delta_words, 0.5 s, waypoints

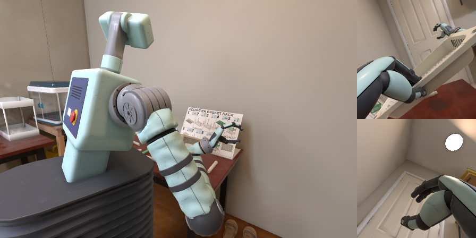R 236 215 636, 99 4 -9, 3 -100 -8, 38, tips 12 14 105, 20 64 105, 5 65 105. L -21 344 965, 32 70 -64, -80 56 22, 0, tips 12 -32 104, 20 -40 105, 5 -41 105. Base. Camera 1109, 0 24 97, 100 -2 0

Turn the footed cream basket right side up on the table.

R right 0 open 1t500500500i500499500m500499500 L right 11 down 38 away 17 tipaway 18 tipright 9 open 1t504473487i494516492m498514491
